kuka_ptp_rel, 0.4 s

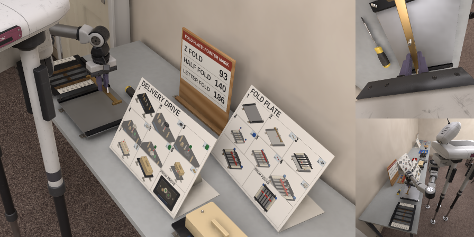R joints -69 87 95 140 95 89 -139, 553 -6 903, 0 0 -100, -92 38 0, 16. Torso joints 676. Base. Camera -598 -1050 1909, 69 41 -60, 53 -84 3

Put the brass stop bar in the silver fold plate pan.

PTP_REL {A1 -0.18, A2 -3.00, A3 6.22, A4 -1.11, A5 6.64, A6 -1.90, A7 0.58}
GRIP(0.2)
